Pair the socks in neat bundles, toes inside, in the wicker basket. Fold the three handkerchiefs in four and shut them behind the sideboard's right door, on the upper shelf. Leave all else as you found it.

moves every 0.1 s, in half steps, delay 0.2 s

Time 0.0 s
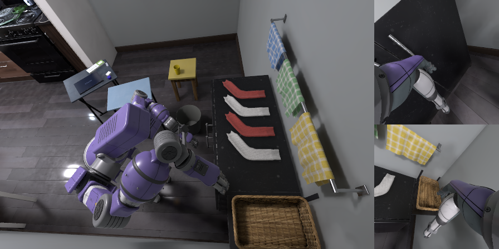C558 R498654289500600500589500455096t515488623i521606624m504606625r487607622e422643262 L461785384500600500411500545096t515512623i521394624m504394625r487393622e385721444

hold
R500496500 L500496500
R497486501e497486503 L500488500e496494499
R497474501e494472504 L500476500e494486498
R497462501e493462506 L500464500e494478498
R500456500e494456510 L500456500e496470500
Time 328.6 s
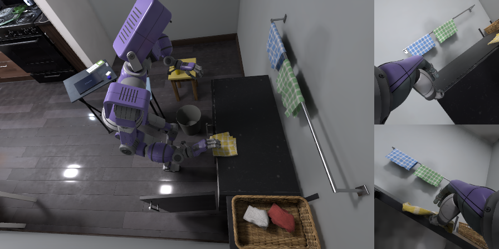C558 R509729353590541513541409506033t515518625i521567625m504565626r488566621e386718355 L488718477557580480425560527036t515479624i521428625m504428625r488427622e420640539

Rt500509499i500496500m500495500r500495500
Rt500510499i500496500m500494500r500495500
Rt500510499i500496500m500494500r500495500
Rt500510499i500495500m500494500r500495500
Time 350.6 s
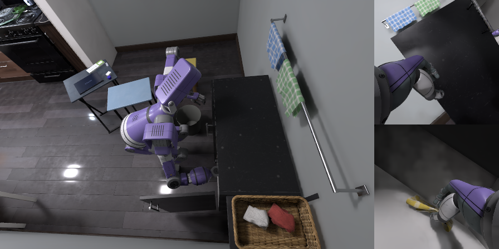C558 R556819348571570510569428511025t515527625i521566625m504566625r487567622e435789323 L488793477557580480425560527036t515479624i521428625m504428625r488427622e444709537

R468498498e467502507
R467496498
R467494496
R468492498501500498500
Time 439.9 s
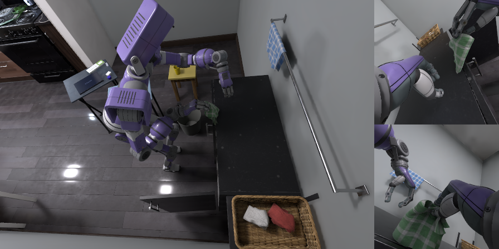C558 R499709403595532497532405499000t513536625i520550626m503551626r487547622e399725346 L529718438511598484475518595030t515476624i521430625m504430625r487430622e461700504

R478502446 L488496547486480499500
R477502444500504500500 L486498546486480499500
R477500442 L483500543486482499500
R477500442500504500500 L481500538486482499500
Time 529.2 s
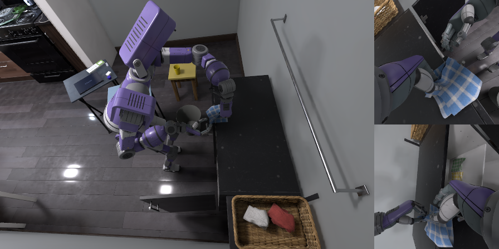C558 R499727388582494557549558435028t515525624i521568626m504569626r488569622e378723351 L523730405504590543504457590000t514462625i517448626m503453626r488453622e495672473

L496508488499504491500
L496506488499504491500
L495506490499504491500
L497506492500504494500
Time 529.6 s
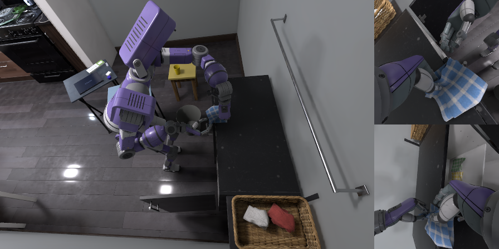C558 R499727388582494557549558435028t515525624i521568626m504569626r488569622e378723352 L523731402511590543503457590000t514462625i517448626m503453626r488453622e495672472

L497508497
L497508497
L499506497
L499506497
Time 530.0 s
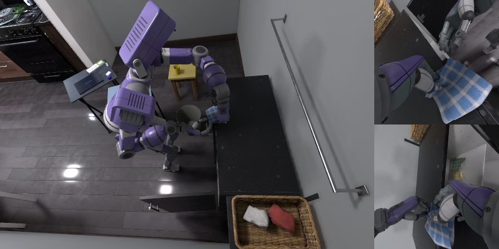C558 R499727388582494557549558435028t515525624i521568626m504569626r488569622e378723352 L522733401514589543504456590000t514462625i517448626m503453626r488453622e495673471

L499508497
hold
hold
L503504499500502500500
L506502500500504500500
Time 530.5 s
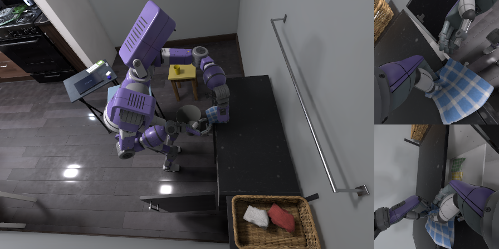C558 R499727388582494557549558435028t515525624i521568626m504569626r488569622e378723352 L522733401514589543504456590000t514462625i517449626m503453626r488453622e495673471

L508502501500506500500
L510502502
L510502502500504500500
L510502502500506500500
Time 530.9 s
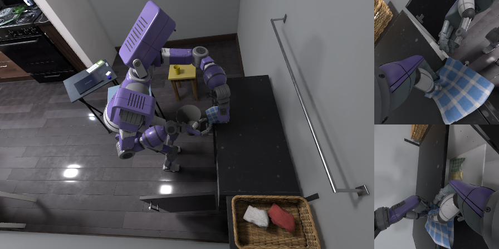C558 R499727388582494557549558435028t515525624i521568626m504569626r488569622e378723352 L523733401515589542506456590000t514462625i517448626m503453626r488453622e495673470

L510502502498506499500
L510502502498506499500
L510502502499506502500
L508502501500506500500
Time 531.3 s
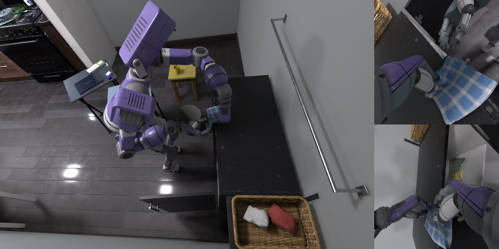C558 R499727388582494557549558435028t515525624i521568626m504569626r488569622e378723352 L525733401517589541509457590000t514462625i517448626m503453626r488453622e495673470

L508502501500506500500
L510502502
L510502502500504500500
L510502502500506500500
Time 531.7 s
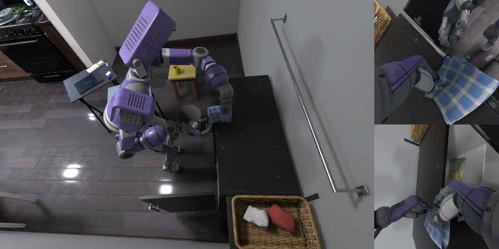C558 R499727388582494557549558435028t515525624i521568626m504569626r488569622e378723352 L527733401518590540514457589000t514462625i517448626m503453626r488453622e495673469

L510502502500506500500
L510502502500506500500
hold
hold
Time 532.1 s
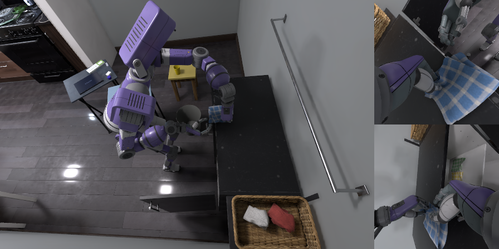C558 R499727388582494557549558435028t515525624i521568626m504569626r488569622e378723352 L529733401520589540517457589000t514462625i517448626m503453626r488453622e495673468

hold
L500498500500498500500
L500494500
L498490499500498500500
L496490499500498500500
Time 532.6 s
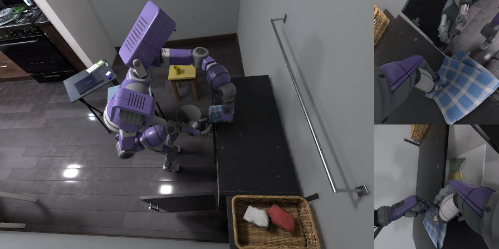C558 R499727388582494557549558435028t515525624i521568626m504569626r488569622e378723352 L529733401520589540517457588000t514462625i517448626m503453626r488453622e495673468

L496492499500494500500
L494496500500490500500
L492498499500490500500
L492500499500492500500
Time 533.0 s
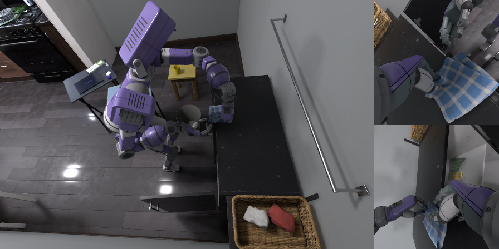C558 R499727388582494557549558435028t515525624i521568626m504569626r488569622e378723352 L529731401519589541514457589000t514462625i517448626m503453626r488453622e495672469

L492500499500490500500
L492500499500490500500
L494498500
hold
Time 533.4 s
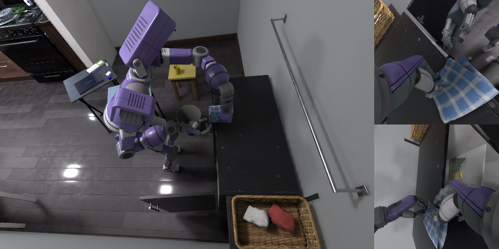C558 R499727388582494557549558435028t515525624i521568626m504569626r488569622e378723352 L526731401515589542506457590000t514462625i517448626m503453626r488453622e495672469

hold
hold
R499498497488498498500t500495500i500505500m500505500r500505500 L501500498t503478491i503514495m501504497r500499500
R498496495475494492500t500489500i500511500m500511500r500511500e494494500 Lt502492496i503503498m501494499r499492500
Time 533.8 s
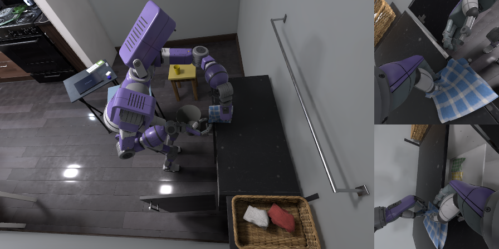C558 R499727388582494557549558435028t515525624i521568626m504569626r488569622e378723352 L526731401515589542506457590000t514462625i517448626m503453626r488453622e495672470

R496496494470494488500 L500498496t500507499i503488501m500483500r500484500
R496498494470494488500 Lt499513499i500483500m500485500r500483500
R498498495471494491500 L499498497t500515500i501482498m500486500
R498496495471492491500 L500498496t500508500i500491499r500493500
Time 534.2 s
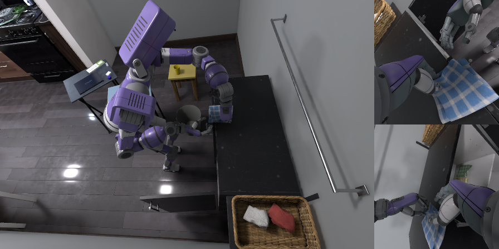C558 R498726387579500561556540427049t515515624i521579626m504579626r488580622e377721351 L526731400515589542506457590012t515467624i521440626m504439625r487438622e495672469

R498496495472492489500 L500498496
R496496494470494488500 L500498496i500501500
R496496494469494490500 L499498491i500501500
R498496495471492491500 L499498485497500501500
